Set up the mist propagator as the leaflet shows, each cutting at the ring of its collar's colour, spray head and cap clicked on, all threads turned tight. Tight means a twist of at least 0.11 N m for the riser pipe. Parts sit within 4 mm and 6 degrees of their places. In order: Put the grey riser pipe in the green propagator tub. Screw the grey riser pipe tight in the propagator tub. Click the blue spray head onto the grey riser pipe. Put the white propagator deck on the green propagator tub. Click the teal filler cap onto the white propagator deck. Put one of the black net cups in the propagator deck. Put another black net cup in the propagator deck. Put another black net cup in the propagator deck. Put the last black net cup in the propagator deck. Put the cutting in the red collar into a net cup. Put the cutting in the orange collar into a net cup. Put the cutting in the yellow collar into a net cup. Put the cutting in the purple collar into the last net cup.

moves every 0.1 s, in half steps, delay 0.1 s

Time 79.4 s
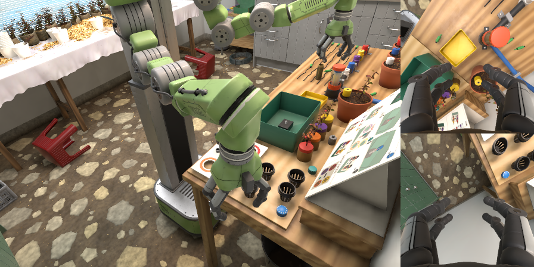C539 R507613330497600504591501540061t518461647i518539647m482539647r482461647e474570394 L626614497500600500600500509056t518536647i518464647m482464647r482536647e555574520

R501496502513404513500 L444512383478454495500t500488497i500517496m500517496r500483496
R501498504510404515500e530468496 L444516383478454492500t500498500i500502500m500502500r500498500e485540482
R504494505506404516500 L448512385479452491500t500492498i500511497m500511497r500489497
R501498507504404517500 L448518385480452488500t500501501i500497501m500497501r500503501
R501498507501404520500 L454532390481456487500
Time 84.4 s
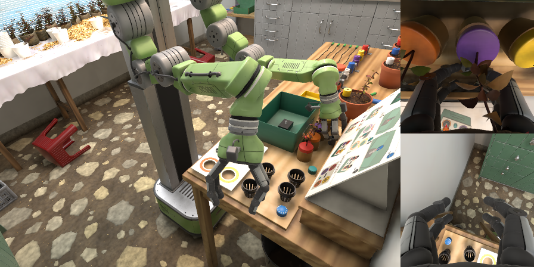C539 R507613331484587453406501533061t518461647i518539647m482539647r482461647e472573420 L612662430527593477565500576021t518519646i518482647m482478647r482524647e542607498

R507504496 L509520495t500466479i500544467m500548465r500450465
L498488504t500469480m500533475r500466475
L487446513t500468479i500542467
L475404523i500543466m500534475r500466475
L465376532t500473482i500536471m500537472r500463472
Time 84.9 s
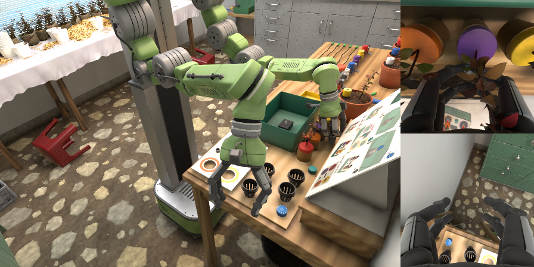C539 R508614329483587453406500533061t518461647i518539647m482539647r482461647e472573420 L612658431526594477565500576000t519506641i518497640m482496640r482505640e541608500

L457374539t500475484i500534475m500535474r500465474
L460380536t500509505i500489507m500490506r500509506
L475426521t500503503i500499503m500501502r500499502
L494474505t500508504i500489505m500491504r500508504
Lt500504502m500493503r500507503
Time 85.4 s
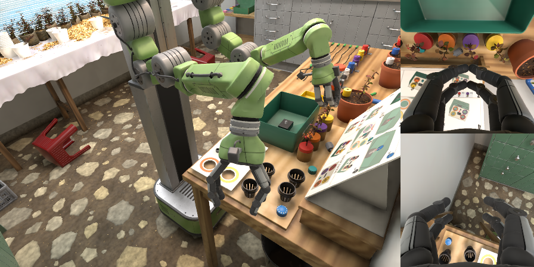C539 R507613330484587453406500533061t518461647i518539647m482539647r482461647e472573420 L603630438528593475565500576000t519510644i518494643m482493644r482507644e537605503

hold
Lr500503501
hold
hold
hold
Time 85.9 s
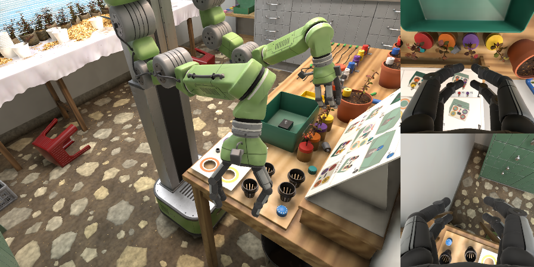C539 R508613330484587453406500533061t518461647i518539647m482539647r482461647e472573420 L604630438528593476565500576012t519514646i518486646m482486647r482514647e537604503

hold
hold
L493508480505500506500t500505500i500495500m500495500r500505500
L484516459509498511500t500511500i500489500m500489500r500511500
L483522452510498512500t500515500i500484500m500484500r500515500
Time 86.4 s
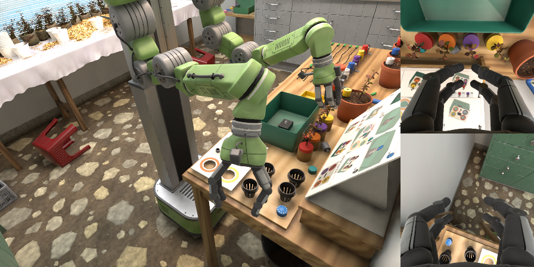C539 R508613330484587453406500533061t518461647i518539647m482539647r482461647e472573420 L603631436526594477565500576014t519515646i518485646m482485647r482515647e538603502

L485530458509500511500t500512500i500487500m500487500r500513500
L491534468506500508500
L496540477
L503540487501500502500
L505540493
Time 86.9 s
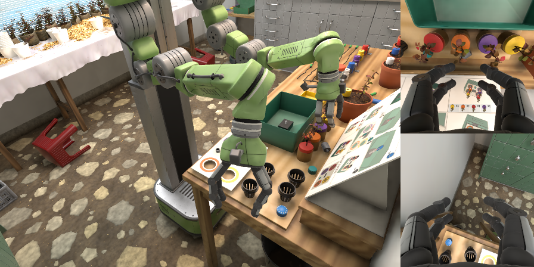C539 R508614330484587453406500533061t518461647i518539647m482539647r482461647e472573420 L600639426518597485565500576046t519531646i518469646m482469647r482531647e541599493

L507538496
L506538498
L504522499
hold
L500498503
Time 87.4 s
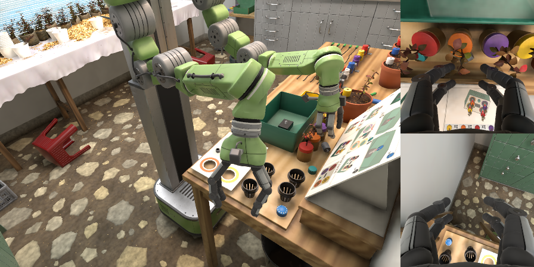C539 R508613330484587453406500533061t518461647i518539647m482539647r482461647e472573420 L602649424518597485565500576046t519531646i518469646m482469647r482531647e541601492

hold
hold
hold
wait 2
L500502503
L500506503
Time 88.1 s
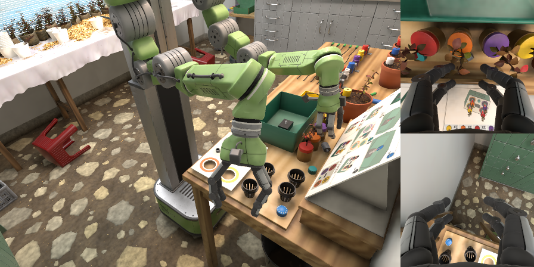C539 R508613330484587453406500533061t518461647i518539647m482539647r482461647e472573420 L602649424518597485565500576046t519531646i518469646m482469647r482531647e541601492

L501508502498500501500
L500510500
L502510499
L503510500
L503508500
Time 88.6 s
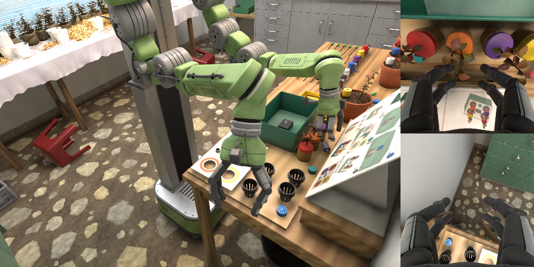C539 R508613330484587453406500533061t518461647i518539647m482539647r482461647e472573420 L602652423517597485565500576046t519531646i518469646m482469647r482531647e542601492

L501510502
L500510500
L501510502
L501508502
L501510502
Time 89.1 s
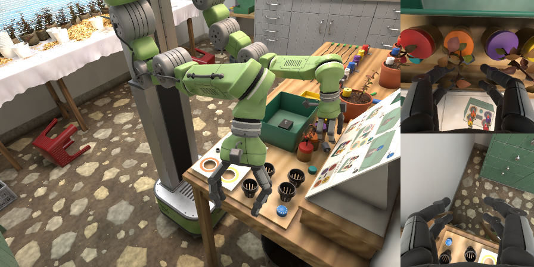C539 R508613330484587453406500533061t518461647i518539647m482539647r482461647e472573420 L603655423517597485565500576046t519531646i518469646m482469647r482531647e542601492

L500510500
L500510500
L501508502
L501510502
L501510502
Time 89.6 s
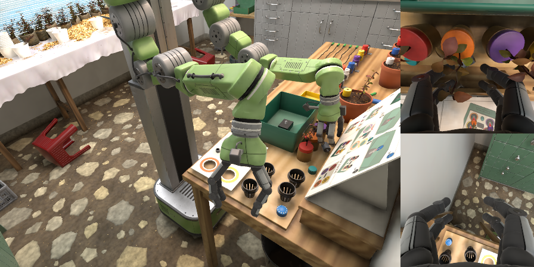C539 R508613330484587453406500533061t518461647i518539647m482539647r482461647e472573420 L604658423517597485565500576046t519531646i518469646m482469647r482531647e542602491

L501510502
L500510500
L500510500
L500510500
L501508502
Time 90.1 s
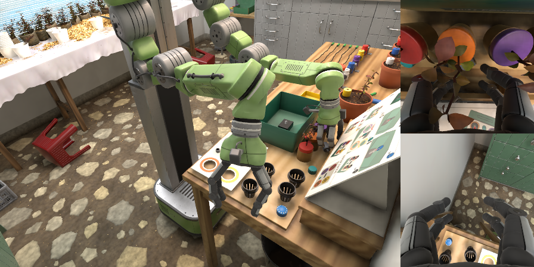C539 R508613330484587453406500533061t518461647i518539647m482539647r482461647e472573420 L604661422517597485565500576046t519531646i518469646m482469647r482531647e543602491

L503508500
L501510502
L501510502
L501510502
L502508499
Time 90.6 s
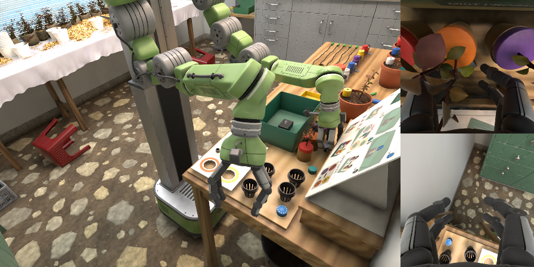C539 R508613330484587453406500533061t518461647i518539647m482539647r482461647e472573420 L605664422517597485565500576046t519531646i518469646m482469647r482531647e543602490

L500510500
L501510502
L501510502
L501508502
L500506500
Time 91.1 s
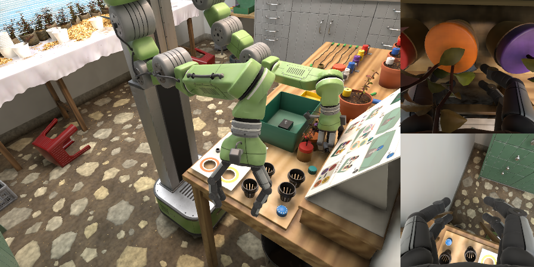C539 R508613330484587453406500533061t518461647i518539647m482539647r482461647e472573420 L605667421517597485565500576046t519531646i518469646m482469647r482531647e544601490

hold
hold
hold
Lt500496500i500504500m500505500r500495500
Lt500490500i500510500m500511500r500489500
Lt500489500i500511500m500511500r500488500
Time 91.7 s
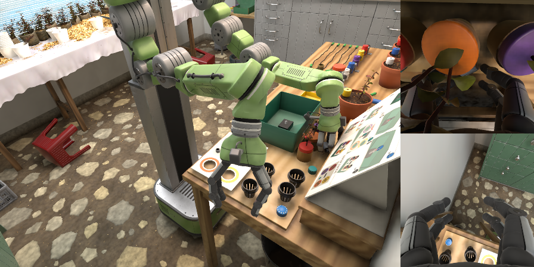C539 R508613330484587453406500533061t518461647i518539647m482539647r482461647e472573420 L605668421517597485565500576045t519531646i518470646m482470647r482531647e544601489

Lt500497500i500505500m500505499r500495499
Lt500494497i500511496m500506497r500495497
Lt500491497i500515495m500508497r500494497
Lt500493497i500511496m500502499r500495498
Lt500493498i500509497m500497501r500499500
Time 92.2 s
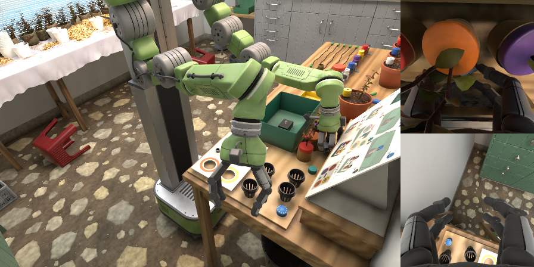C539 R508613330484587453406500533061t518461647i518539647m482539647r482461647e472573420 L605668421518597485565500576035t519526646i518475646m482482644r482518644e544601489

Lt500492497i500511497m500496501
Lt500490497i500513496m500501500r500499500
Lm500503499
L498492504
L495480507
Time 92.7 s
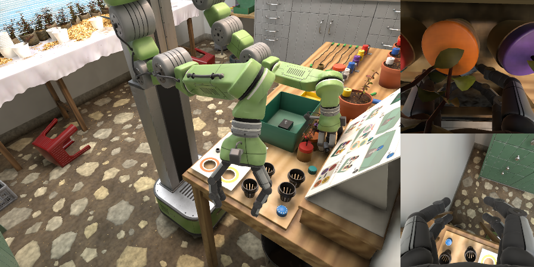C539 R508613330484587453406500533061t518461647i518539647m482539647r482461647e472573420 L605668421518597484565500576035t519526646i518475646m482482645r482516644e544601490

L494468508t500493498i500510497m500496501
L492460509t500491497i500512496m500497501r500498499
L491452511i500513496m500506498r500496498
L489446512t500489497i500515496m500511496r500495498
L489436512t500488497i500517495m500511496r500494498
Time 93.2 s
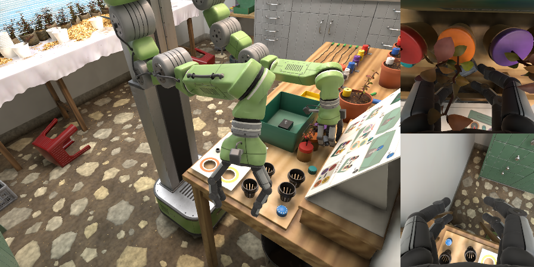C539 R508613330484587453406500533061t518461647i518539647m482539647r482461647e472573420 L604660422518597484565500576035t519526646i518475646m482482645r482514643e542602491

L491422511500498500500t500487496i500518494
L489410509500494500500t500484495i500521493m500506498r500494498
L487398506501490502500t500487497i500518495m500505499r500494499
L469402500501480502500
L437418490501460502500i500519494m500504499
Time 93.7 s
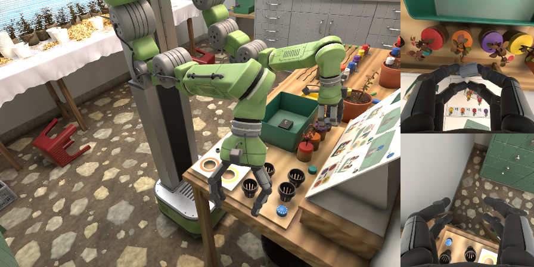C539 R508613330483587453406500533061t518461647i518539647m482539647r482461647e472573420 L601638424518597485562501579025t519520645i518479645m482494641r482507641e542598491

L405446480501440502500t500488496r500496498
L385470471501426502500
L376492468501420502500
L378508467501420502500t500489496i500518493m500502499r500497499
L390530472501428502500
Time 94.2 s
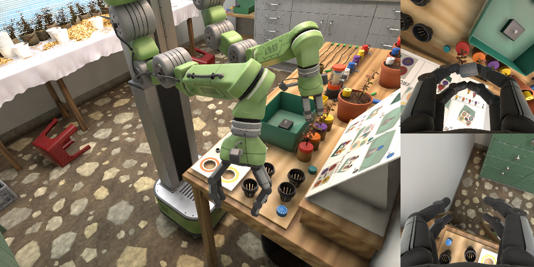C539 R508613330484587453406500533061t518461647i518539647m482539647r482461647e472573420 L578626419523597496513501599025t519520646i518479646m482494641r482507641e530595485

L415558480501444502500
L443582488500462500500
L472594495498482501500
L489600499498494501500
L497602503
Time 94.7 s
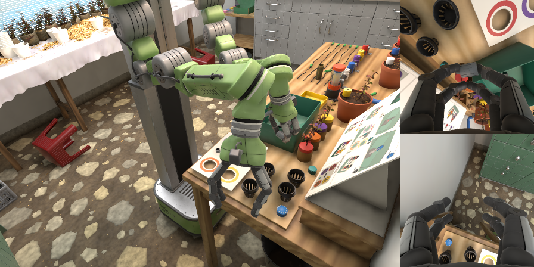C539 R508614330484587453406500533061t518461647i518539647m482539647r482461647e472573420 L558643414522597507469500595025t519520646i518479646m482494641r482507642e521601481

L498594504
L500572503
L501550502
L501536504
L501522504
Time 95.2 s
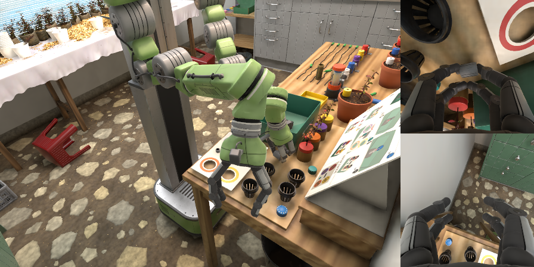C539 R508613330484587453406500533061t518461647i518539647m482539647r482461647e472573420 L558664413522597508468500595025t519520646i518479646m482494641r482507642e520608482

L500510503t500493498i500512496m500497501r500503501
Lt500496499i500507498m500493503r500507503
Li500508498
Lm500496502
Lm500499500r500501500
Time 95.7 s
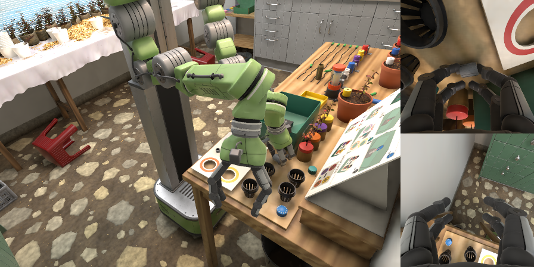C539 R508613330484587453406500533061t518461647i518539647m482539647r482461647e472573420 L558668413522597507468500595026t519521646i518479646m482488644r482512644e520609483

hold
L503496503
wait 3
Lt500497499i500505499
Lt500499500i500501500
Lt500501500i500499500m500499500r500501500
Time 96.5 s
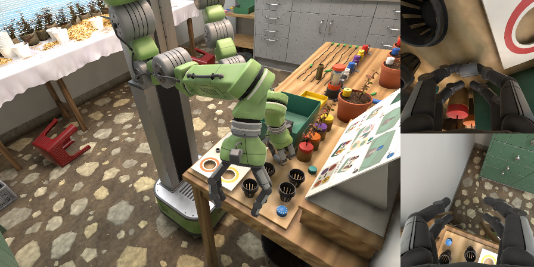C539 R508613330484587453406500533061t518461647i518539647m482539647r482461647e472573420 L558667413522597507468500595027t519521646i518479646m482487644r482513644e520608483

Lt500502500i500499500m500498500r500502500
Lt500503500i500498500m500497500r500503500
Lt500503500i500497500m500496500r500504500
Lt500507500i500492500m500488502r500512502
Lt500507500i500492500m500486502r500515502
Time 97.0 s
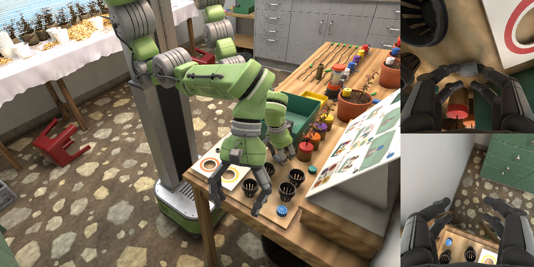C539 R508613330484587453406500533061t518461647i518539647m482539647r482461647e472573420 L558667413522597507468500595033t519525647i518476647m482485644r482515644e520608483

Lm500487502
Lr500508501
Lm500496501
hold
hold
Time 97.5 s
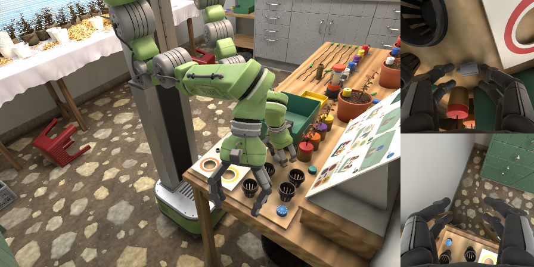C539 R508613330484587453406500533061t518461647i518539647m482539647r482461647e472573420 L558667413522597507468500595048t519532647i518468647m482469647r482531647e520608483

Lm500499500
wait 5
R521512537506488498500t500506500i500494500m500494500r500506500e502524512 L500452503t500506500i500495500m500495500r500506500
R542526572513478497500t500507500e500544528 L501404504t500507500i500493500m500493500r500508500e503484495
R553534594516472497500t500512498i500483497m500483497r500517497 L505376512498504501500t500506500
R558536600517468496500t500502500i500498500m500498500r500502500 L511374522500512503500r500503500
R561536600519466497500t500502500i500498500m500498500r500502500 L528374539500528506500
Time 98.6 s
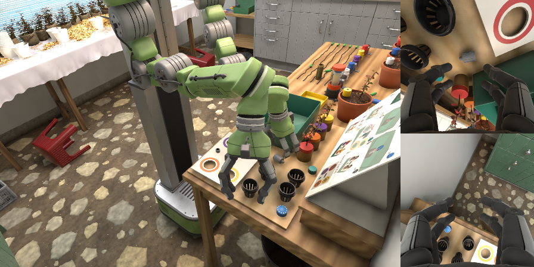C539 R515619342491590458402500521046t518469646i518531646m482531646r482469646e471579425 L558652414522597506469501595059t519538647i518463647m482463647r482538647e521606483

R561540600520466499500t500514496i500482495m500482495r500518495 L544388559501544510500
R561540600520468499500t500502500i500499500m500499500r500501500 L561414579502560514500
R561540600518468500500i500503501 L574436595503574519500
R562538599520466502500t500493502m500509503r500491503 L580460605505582519500
R561540600521466503500 L586474608508586519500
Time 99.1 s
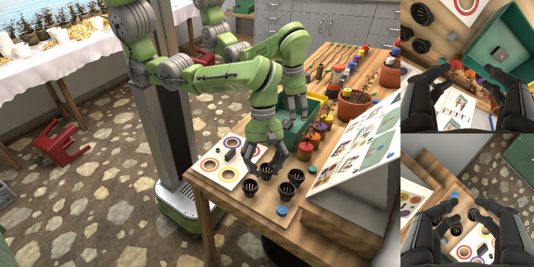C539 R532629368502596472400500490034t518474646i518524645m482524645r482476645e472583434 L570626430513599497513501599061t519539647i518462647m482461647r482539647e528597492

R561538598519468505500 L586482608513586518500
R561540598519468505500r500499500 L584482607514586517500
R560540596518468506500 L581484607516586513500
R557544596518468506500 L580482605517588511500
R551554585515472506500e540520511 L580482605519588507500
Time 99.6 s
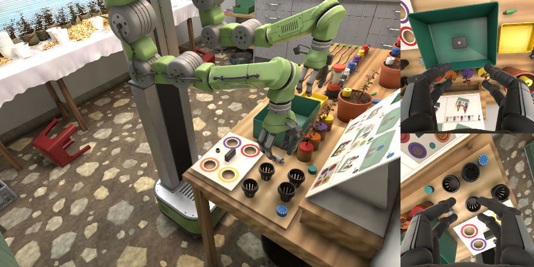C539 R548640394503599490408499461040t518472646i518528646m482528647r482472647e479584439 L593621457496600504579501561061t519539647i518461647m482461647r482539647e540581504

R542568569511476504500e538526508 L579482603519586505500e536460514
R525572542507486502500e519514505 L578484602521586500500e528492515
R510566521506494500500e510502499 L577484605523588496500e523510518
R501540507e507498496 L577482605523588494500e512518527
R497512500500498497500 L572482601522584492500
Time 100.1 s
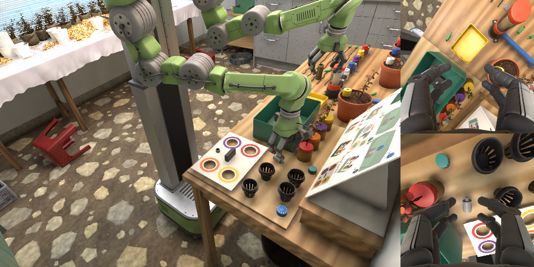C539 R558657410499600500416499445040t518472646i518528646m482528647r482471647e487587441 L614617485503597523599500486061t519539647i518461647m482461647r482539647e547572510

L563484588518574490500
L548488570514558488500
R497498500500502500500 L528492539508534491500
hold
hold
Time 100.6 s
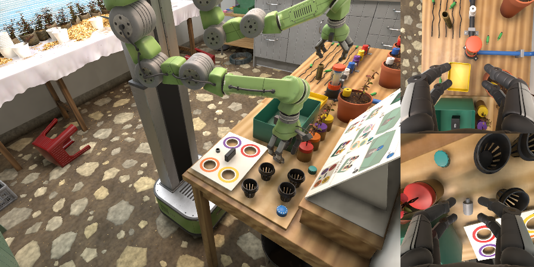C539 R558659410500600500417500445040t518472646i518528646m482528647r482471647e487587441 L630614506524593528576500434061t519539647i518461647m482461647r482539647e546577518

hold
hold
L496498501
R496498501
R494498500
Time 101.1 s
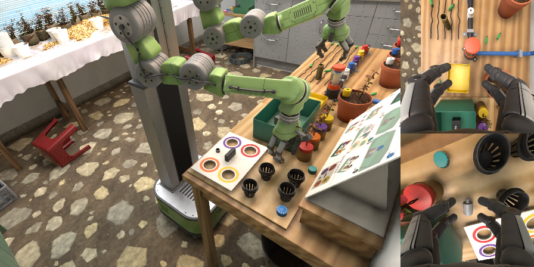C539 R558659410500600500416500445040t518472646i518528646m482528647r482471647e487587441 L630614506525593528575500434061t519539647i518461647m482461647r482539647e546577518

hold
hold
hold
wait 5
L494498500
L493498498
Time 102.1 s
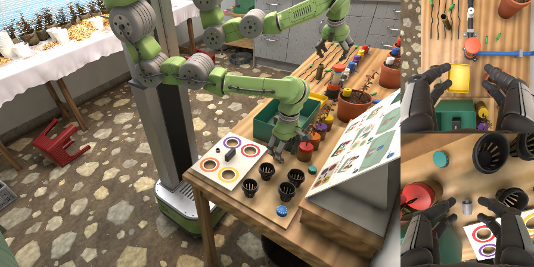C539 R558659410500600500416500445040t518472646i518528646m482528647r482471647e487587441 L630614506525593528575500434061t519539647i518461647m482461647r482539647e546577518

hold
hold
hold
R497526500
R499550498
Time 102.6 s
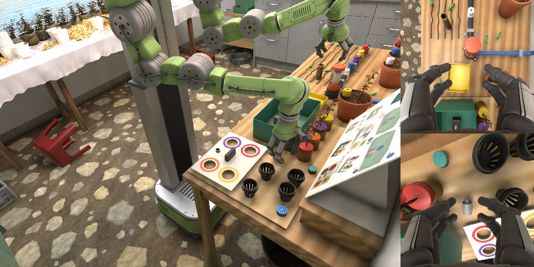C539 R558659410500600500416500445040t518472646i518528646m482528647r482471647e487587441 L630614505525593528575499434061t519539647i518461647m482461647r482539647e546577518

R497552500
R497534500
R497516500
hold
hold
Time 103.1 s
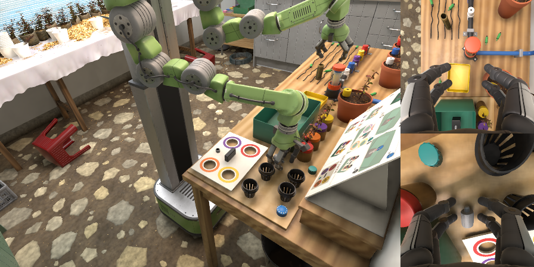C539 R558669409500600500416500445040t518472646i518528646m482528647r482471647e488591440 L630614505525593528575500434061t519539647i518461647m482461647r482539647e546577518

hold
Rt500502500i500498500m500497500r500503500
R497500500500498500500t500508500i500492500m500491500r500508500e502506499
Rt500512500i500489500m500488500r500512500
R497500500500500500500t500512500i500489500m500488500r500512500 L497498500
Rt500502500i500497500m500496499r500504499
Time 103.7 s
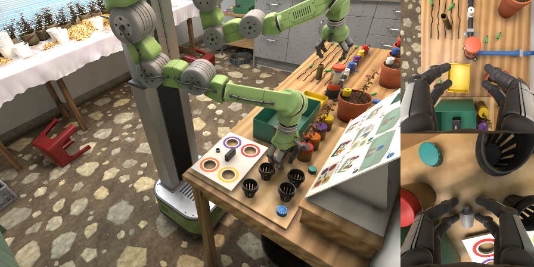C539 R558669409500600500417500444027t518479646i518522646m482521647r482478647e488592440 L630614505525593528575500434061t519539647i518461647m482461647r482539647e546578518

R498494501499500498500t500503498i500493497m500491496r500508496
R497472503488500492500t500506496i500489495m500485493r500514494e476516518 Le503498497
R494452502476498484500t500508496i500487495m500483493r500516494
R491460502464496476500i500492497m500484494
R491478502456494469500
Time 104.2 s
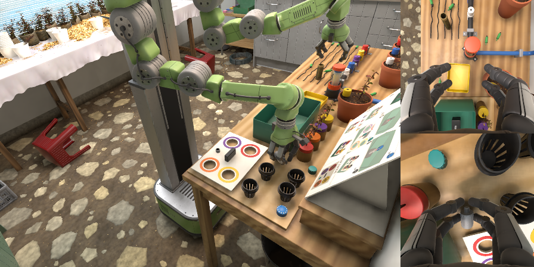C539 R558664409506599492417500444002t518489643i518508642m482517646r482481646e482595444 L630614505525593528575500434061t519539647i518461647m482461647r482539647e546578518

R491494502452494467500t500501500
R496498501450494466500i500499500
R496500501452494465500
R494502500454494463500
R494502500452494462500
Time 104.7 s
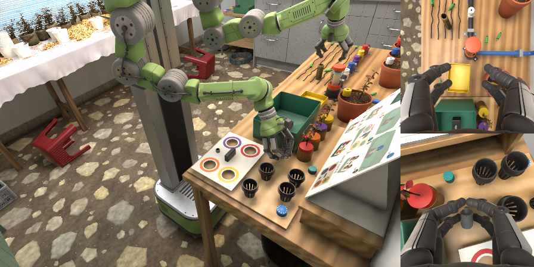C539 R557661409534582454420500440000t518491643i518505642m482517646r482481646e461607456 L630614505525593528575500434061t519539647i518461647m482461647r482539647e546577518

R494502500452494462500 L497498500500500500500
R493502501452494462500
R494504500454494463500
R496508501460494468500
R498512501471494475500
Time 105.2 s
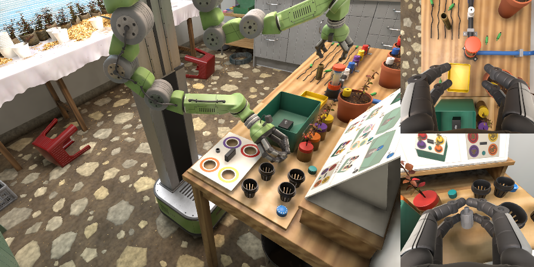C539 R557660407557541429423500437000t518491643i518505642m482517646r482481646e446618461 L630614505525593528575500434061t519539647i518461647m482461647r482539647e546577518

R500518503483496486500
R498522501
hold
R497504500
hold
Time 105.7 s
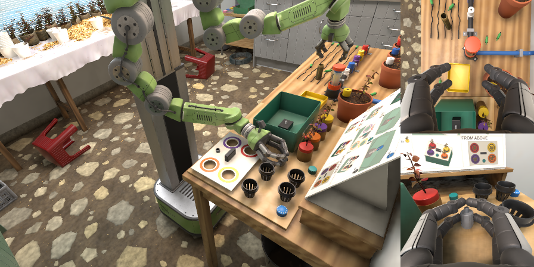C539 R557664407563524426424499435000t518491643i518505642m482517646r482481646e445623461 L630614505525593528575500434061t519539647i518461647m482461647r482539647e546577518

hold
hold
hold
R500500500
hold
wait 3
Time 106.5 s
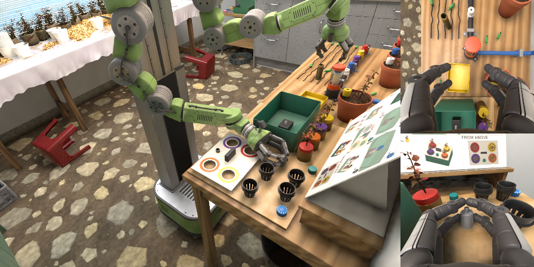C539 R557664407563524426424499435000t518491643i518505642m482517646r482481646e445624461 L630614505525593528575500434061t519539647i518461647m482461647r482539647e546577518

Rt500498500i500502500m500488495r500513495
Rt500490503i500511503m500499499r500503499
Rt500482504i500521505m500509501r500492501
Rt500483503i500521504m500512501r500489501
Rm500512500r500489500
Rm500507500r500494500
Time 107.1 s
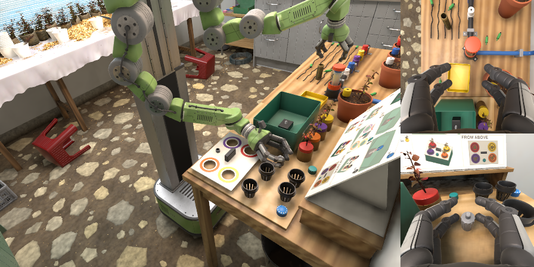C539 R557664407563524426424499435036t518473646i518525646m482526647r482474647e445624461 L630614505525593528575500434061t519539647i518461647m482461647r482539647e546577518

Rm500502500r500498500
hold
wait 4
R497454500505500503500t500499500i500501500 L497498503503530497500e485528507
R496414501513504510500e493472501 L495498504506560492500e467556517
R495404504527508519500 L491496505508578488500
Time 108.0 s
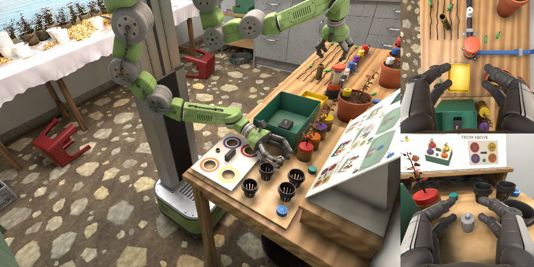C539 R557661407563526427424499435043t518471647i518529646m482530646r482470647e444622461 L630614505528592527570500428061t519539647i518461647m482461647r482539647e545579519

R492428509540510532500e526440497 L492498506507584486500e456572532
R496452508548510538500e526450497 L495494507503588485500e460564536
R496482508552510540500 L498500507503586485500
R498498507552512540500e575444481 L498498504501572486500e478522521
R498504507552512537500 L500494503499554490500
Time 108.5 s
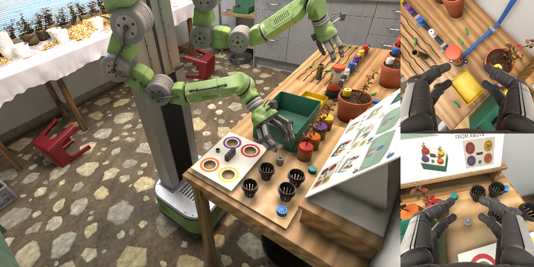C539 R556647409545565439419500441044t518470647i518530646m482530646r482470647e451611460 L629614506550586500501500400061t519539647i518461647m482461647r482539647e533595527

R497512505552512534500 L498498501498530494500
R494514505554512533500
R493512504554512533500
R493516504553510532500
R495526504545508525500
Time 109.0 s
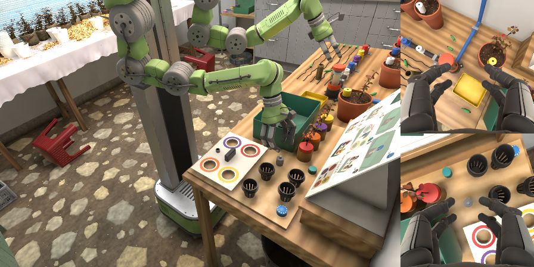C539 R554650412515596475414500450044t518470647i518530646m482530646r482470647e472597451 L630613506553584487476500403061t519539647i518461647m482461647r482539647e531597530

R497532503535508517500
R494522502519506510500
R496506501
hold
hold
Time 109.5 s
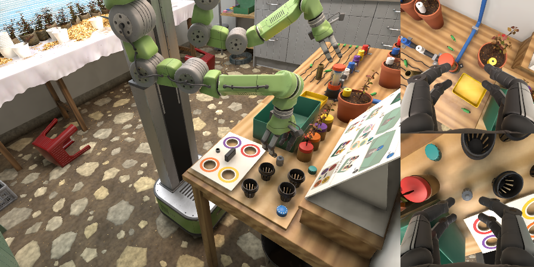C539 R554656413499600500411499454044t518470647i518530646m482530646r482470647e482592444 L630613506553584487476500403061t519539647i518461647m482461647r482539647e531597530

R497500500
hold
hold
hold
hold
